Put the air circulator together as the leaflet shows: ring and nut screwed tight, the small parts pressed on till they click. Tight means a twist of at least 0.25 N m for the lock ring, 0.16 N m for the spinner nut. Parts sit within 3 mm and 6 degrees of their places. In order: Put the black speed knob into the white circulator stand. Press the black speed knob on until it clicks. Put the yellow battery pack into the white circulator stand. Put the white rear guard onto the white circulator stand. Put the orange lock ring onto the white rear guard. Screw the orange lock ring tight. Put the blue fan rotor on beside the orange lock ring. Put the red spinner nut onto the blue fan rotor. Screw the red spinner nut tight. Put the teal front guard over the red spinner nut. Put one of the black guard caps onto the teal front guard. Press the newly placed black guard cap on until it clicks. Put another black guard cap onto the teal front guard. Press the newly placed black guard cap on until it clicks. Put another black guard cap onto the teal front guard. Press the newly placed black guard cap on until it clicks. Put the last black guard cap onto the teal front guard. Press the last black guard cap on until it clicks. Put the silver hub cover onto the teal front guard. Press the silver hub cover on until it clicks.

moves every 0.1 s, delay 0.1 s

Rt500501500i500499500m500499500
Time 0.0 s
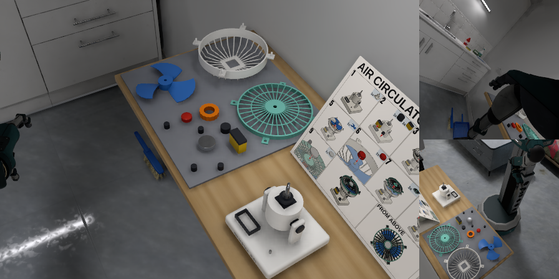C549 R394693414498588548506453588096t515488623i521606624m504606625e399596425

R504499501500502500500t500511501i500488501m500488500
R509498503499504500500i500487501
R508498504t500514501i500487501m500488500
Rt500513500i500488500m500488500
Rt500513500i500489500m500488500
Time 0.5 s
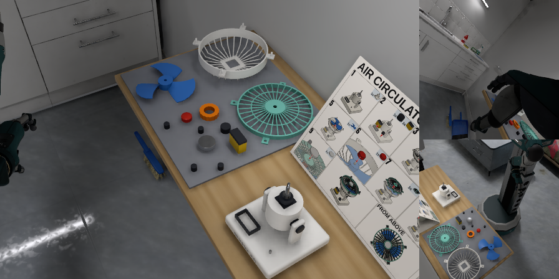C549 R397693415500588547509453588079t515499624i521592626m504594625e402594425

R500499499t500512500i500490500m500488500
Rt500505500m500492500
Rt500510499i500494499m500497499
Rt500503500i500495500m500495500
Rt500503500
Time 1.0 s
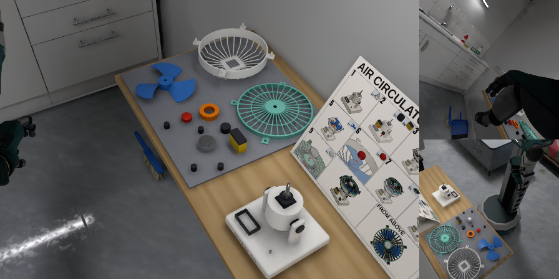C549 R397692415500588547509453588047t515516624i521578625m504580625e402594425

R500501500t501508499i500494499m500496499
R500505500t500500501i500499500m500499500e500505500
R500512500t501512498i500492498m500496499e500512500
R500520500t499497501i500502501m500500501e500519500
R500526500e500524499
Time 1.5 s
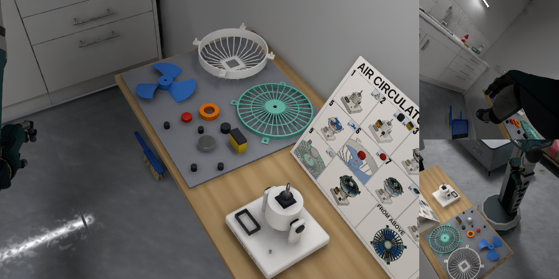C549 R397695415500588547509453588038t516521624i521573625m504575625e402597425

R500524499t499494501i500505501e501523499
R501519500t500497500e501519500
R501518500e501518501
R500520500e500520500
R500519500e500519500
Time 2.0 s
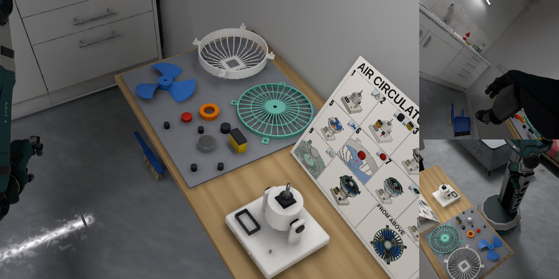C549 R397708415500588547509454588042t515518625i521575626m504575625e402608425

R500518500e500517500
R500516500e500516501
R500510500e500512502
hold
hold
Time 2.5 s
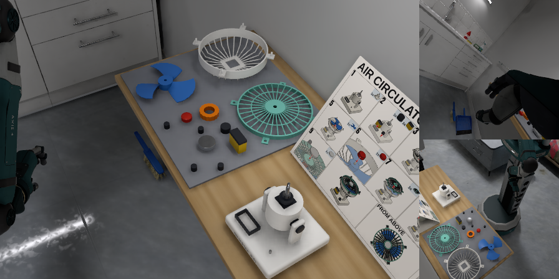C549 R397716415500588547509453588042t515518625i521575626m504575625e402617425

hold
hold
hold
hold
hold
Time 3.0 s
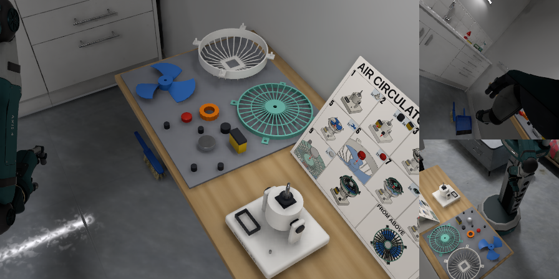C549 R397716415500588547509453588042t515518625i521575626m504575625e402617425

hold
R501501511500501501500
R503503524
R504504538499502501500
R506504549499502502500
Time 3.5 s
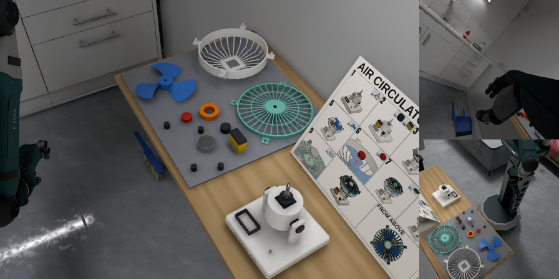C549 R398717422500588547510454588042t515518625i521575625m504575625e402615426

R511502553499503502500
R517500551498505502500
R528496543496508502500
R539492534495511503500
R546489522495512503500
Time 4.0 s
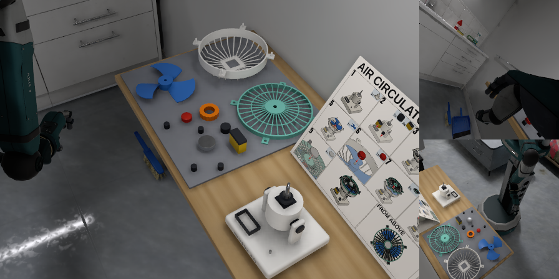C549 R408717447500590543521458588042t515518625i521575625m504575625e408600428

R549487511495513502500
R551485506494513503500
R553485505494513503500
R554485504494513503500
R555485504494513503500
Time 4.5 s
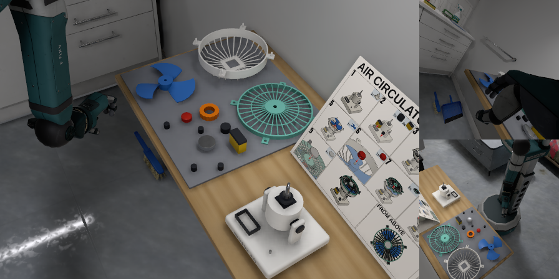C549 R434710453504594533544469584042t515518625i521575625m504575625e426584423

R556485505494513504500
R556485504495512504500
R556484504495512504500
R556484504495511504500
R557484504495510504500
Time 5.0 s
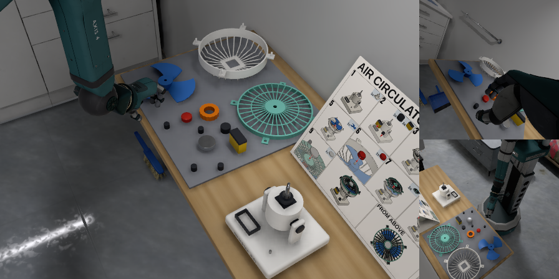C549 R460703455503597524562480575042t515518625i521575625m504575625e440570413

R556485504495510505500
R556485504495510505500
R557484504496509505500
R556484503496509505500
R553485503496508505500
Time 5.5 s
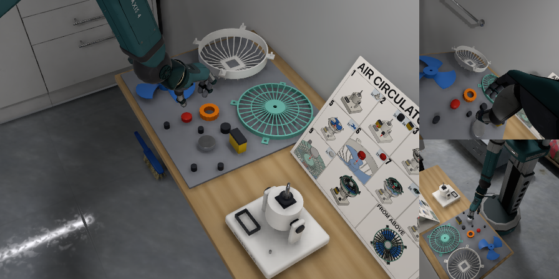C549 R492694458496599514578494562042t515518625i521575625m504575625e449564404

R543488502497506503500
R530492501498504502500
R515496500
R505499499
hold
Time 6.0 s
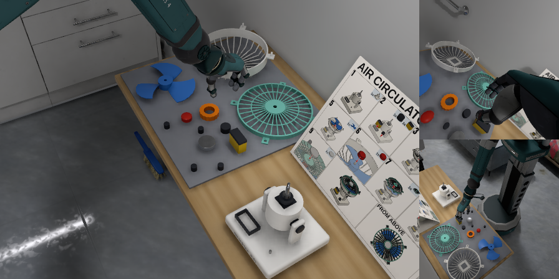C549 R508690459492599511583501556042t515518625i521575625m504575625e454565399

R501500499500500500500
hold
R500500500
hold
R500504500e500504500
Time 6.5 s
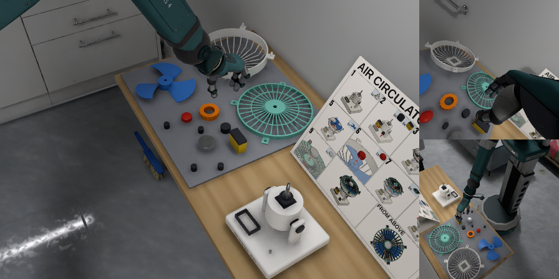C549 R508690459492599511583501556042t515518625i521575625m504575625e455565399

R500511500e500512500
R500519500e500519500
R500525500e501524501
R500525500e501524501
R500522500e500522500
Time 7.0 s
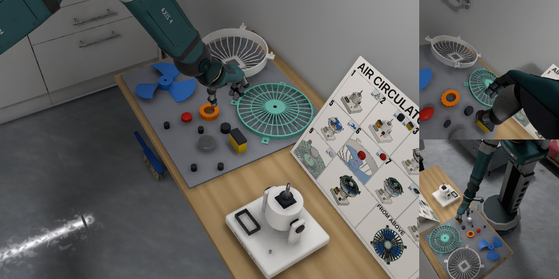C549 R508699459492599510583501556042t515518625i521575625m504575625e455573400

R500521499e500522500
R500522499e500522500
R500520500e500521500
R500520500e500521500
R500520500e500520500
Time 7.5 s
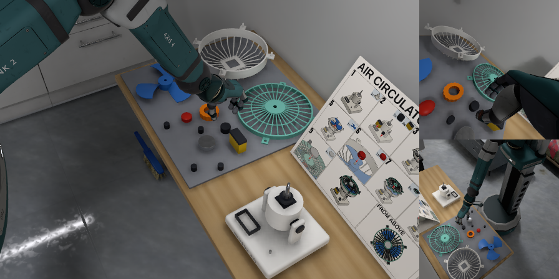C549 R508711459492599511583501556042t515518625i521575625m504575625e455585400

R500515500e499516499
R500507500e499509499
hold
hold
hold
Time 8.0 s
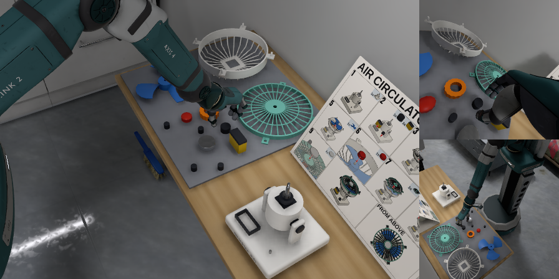C549 R508715459492599511583500556042t515518625i521575625m504575625e455591399

hold
hold
hold
hold
R502508504
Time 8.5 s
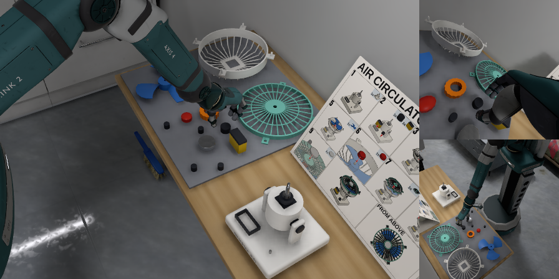C549 R508716459492599511583501556042t515518625i521575625m504575625e455591399

R503515508
R503519509500499500500
R502519506
R501517503
R500513501
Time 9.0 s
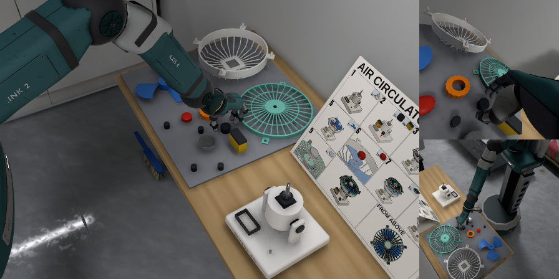C549 R509724462492599510582501557042t515518625i521575625m504575625e456599401

R500507500
hold
hold
Rt500506500i500495500m500495500
hold
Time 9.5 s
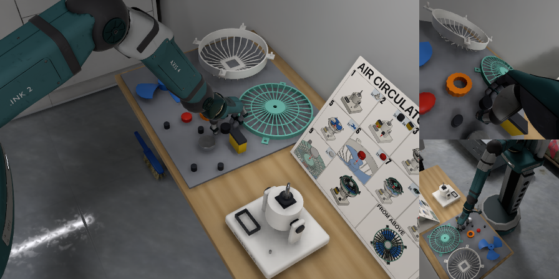C549 R509727462492599511582501557042t515518625i521575625m504575625e456602402

Rt500506500i500495500m500495500
Rt500505500i500494500m500495500
Rt500504500i500495500m500495500
Rt500504500i500494500m500495500
Rt500505500i500494500m500495500
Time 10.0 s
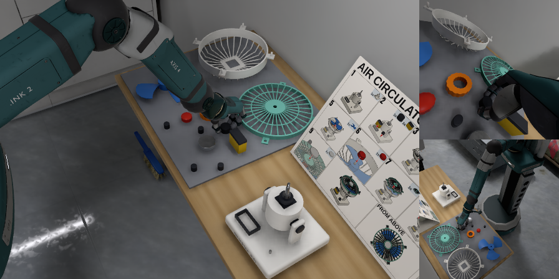C549 R509726462492599511582501557025t515526625i521566626m504567626e456602402

Rt500502500i500494500m500495500
Ri500498499m500499499
Rt500508498i500495498m500498499
Rt501515496i500493497m500497498
Rt502518494i499490497m500495498
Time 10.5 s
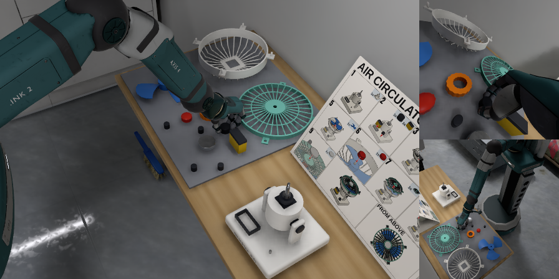C549 R509726462492599511582501557021t515527625i521563625m504564625e456602402

Rt502517495
R500498500t501512497i499492498
R500490500t501510498
R500479499
R499466494500501500500t501511497m500496499
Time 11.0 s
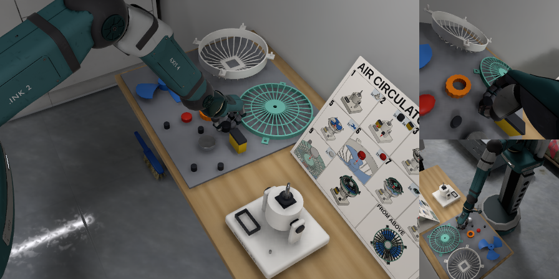C549 R509724462492599511582501557020t515528624i521563625m504564625e456601402

R498459486
R497465469500504500500t502513497
R497478454500506500500t502514496i500492497m501495498
R498486446500507500500t502516496i500491497
R500489444499508500500t502516495i499490497
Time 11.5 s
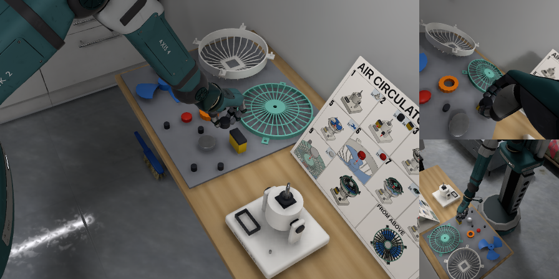C549 R508708450493599512585500552020t515529624i521563625m504564625e454582394

R502489443499509501500i499490497m500494498
R504490443500510501500
R507490443500510500500
R509490442499510500500
R512490443499511500500
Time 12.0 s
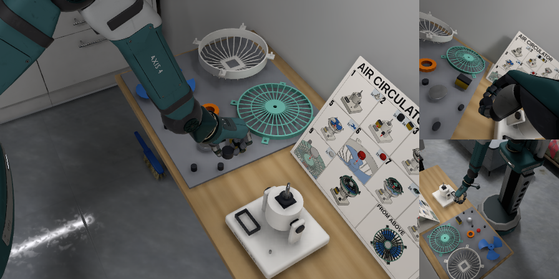C549 R509702418496599513593500536019t515529624i521563625m504564625e456570381

R514490443500512500500
R516490443500513501500
R517490444499513501500
R520492444499512500500
R523497445499512500500
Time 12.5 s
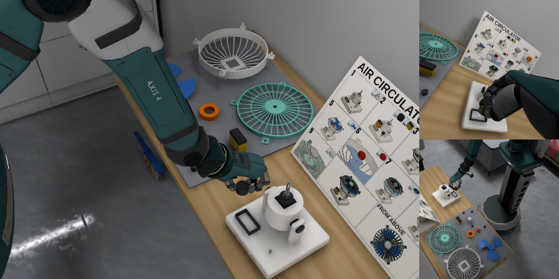C549 R516696389498599514599500514019t515529624i521563625m504564625e457564365

R524507448499512500500
R523519453500511500500
R517534468500507500500
R512544483499503500500
R511539495
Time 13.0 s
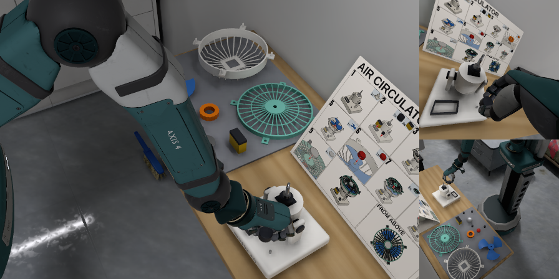C549 R527706368500599514600501496019t515529624i521563625m504564625e465570354

R511526502500500499500
R506512503
R502504501t502513496i499491497m500495498
Rt502511497i500493498
hold
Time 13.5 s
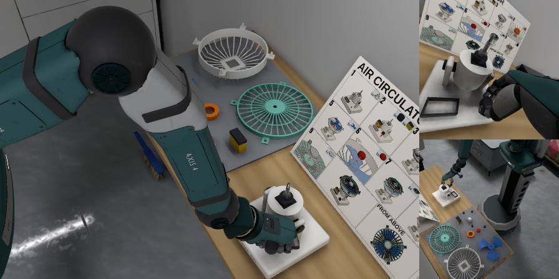C549 R530716368500599514600500496019t515529624i521563625m504564625e472581354

hold
Ri499493498
hold
hold
R500504500
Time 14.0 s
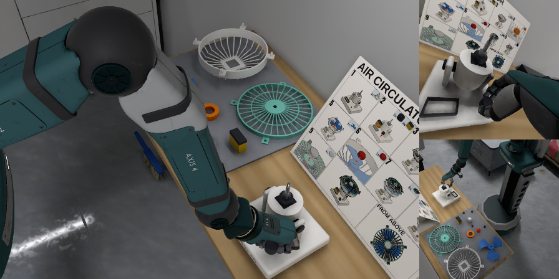C549 R530716368500599514600500496019t515529624i521563625m504564625e472581354

R499508500499499500500
R499509501
R500507501
R500507500
R500507500
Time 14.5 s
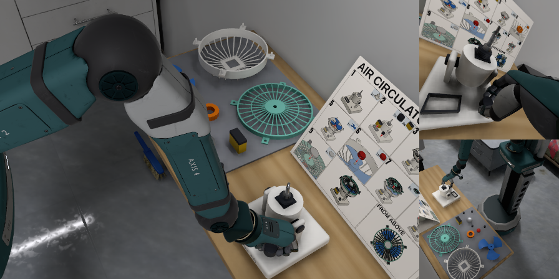C549 R530719368500599513600500497019t515529624i521563625m504564625e473584354

R500506500
R499506500
R499505500500500500500t499512497i500493498
Rt498514496
Rt498515495i500492497m501495499
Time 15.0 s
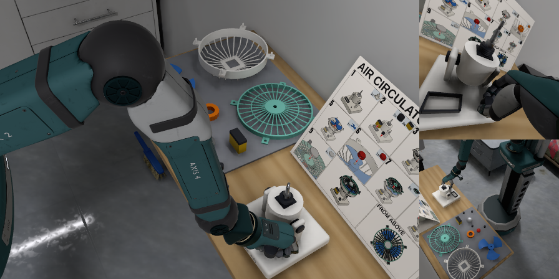C549 R531721368501599513600499498017t518529624i521561625m504563624e474586355

hold
Rt497515496
R499500500m500496500
R500498500
R500498500
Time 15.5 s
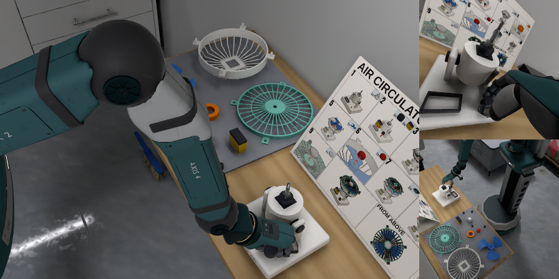C549 R530721368501599513600500498017t517530624i522561625m504563625e474586355

Rm500494498
hold
hold
R500502499
R500504499
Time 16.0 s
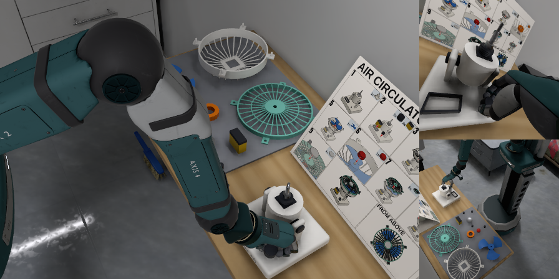C549 R530721368500599513600500497017t517530624i522561625m504564625e474585355

R499505499
R499506499
R499507498t497515495i499493498m501494498
R499506498
R499506499
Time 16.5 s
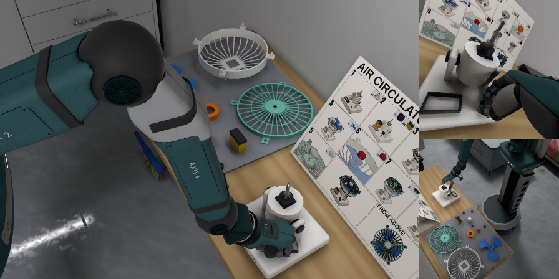C549 R531721368501599513600499498017t517530624i522560624m504563624e474586355

R500506500
R499506501
R497506501
R497506500t495515495m500496499
R497506499
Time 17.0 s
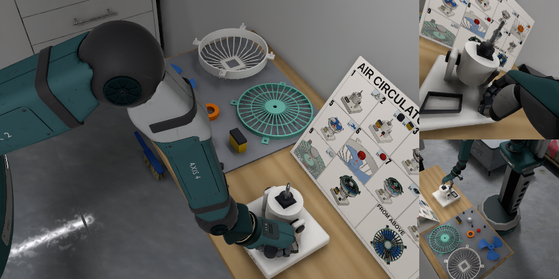C549 R531721368501599513600499498017t517530624i521560625m504563624e474586355

R498506499
hold
R499505499
hold
hold
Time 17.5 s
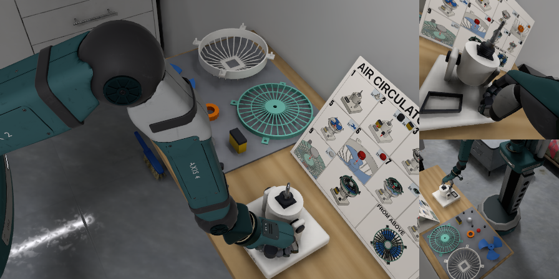C549 R530721368501599513600499498017t517530624i521561625m504563624e474586355

R499501500
R500498500
R500498500
R500498499
Rm501493498
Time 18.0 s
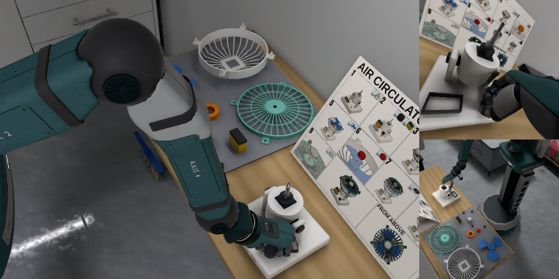C549 R530721369500599513600500498017t514530624i521561625m504565625e474585355

hold
hold
R500502499
R500504499
R499506499
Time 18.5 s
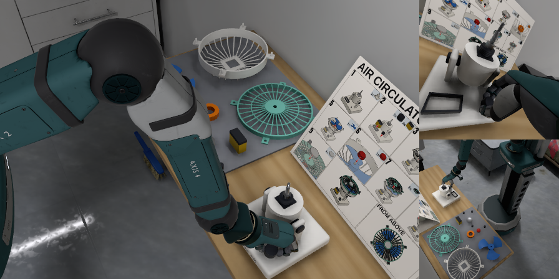C549 R530721369501599513600500497017t514530624i521560625m505565625e474585355

R499508498
R499508498
R500507497500501501500
R500507499t502516496i499493498m499495499
R500507500500500501500
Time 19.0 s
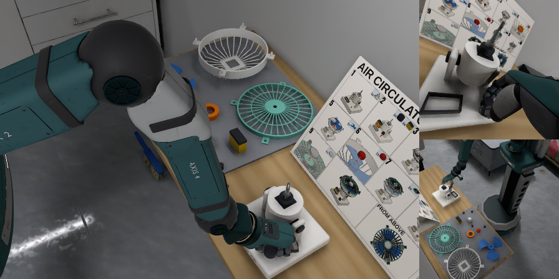C549 R531721368501599513600499497017t515529624i521559624m505563624e475586355

R498507501
R497507501
R497507499
R497507498
R498507498
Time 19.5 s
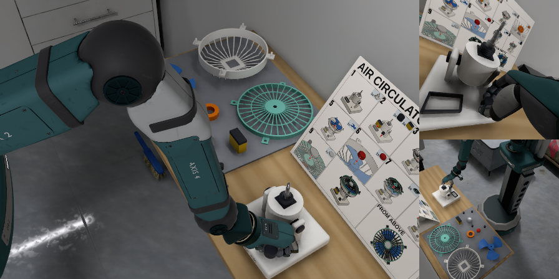C549 R530721368501599513600499498017t516530624i521560625m504564624e474586355

R499507499
hold
hold
R499502499
R500498500
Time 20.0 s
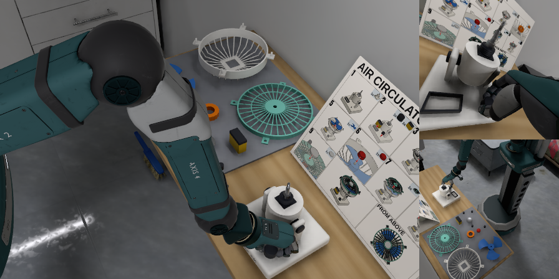C549 R530721368501599513600499498017t516530624i521560625m504564624e474586355

R500497500
hold
hold
hold
R500501499t500507498i500496499m500497499
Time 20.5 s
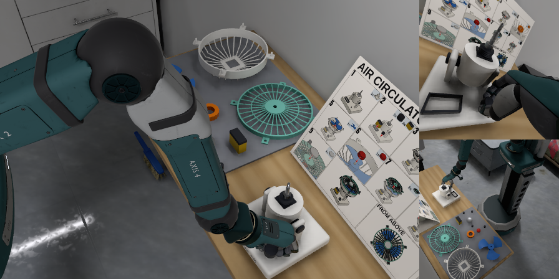C549 R530720368501599513600500498017t516530624i521561625m503564625e474585355

Rt501500500i501500500m500499500
Rt500498500i500502500m500502500
R500501500t500496500i500504500m500505500
Rt499495500i499508500m500506500
R500500500t499495500i499508500m500504500
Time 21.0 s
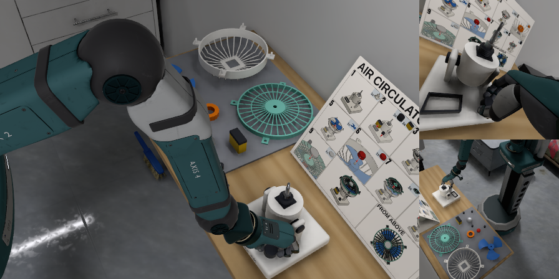C549 R530721368500599513600500497023t517527624i521564625m503567625e474585355

R499498498t499497500i500505500m501502500
R499496497500501500500t499499500
R500496498
hold
hold
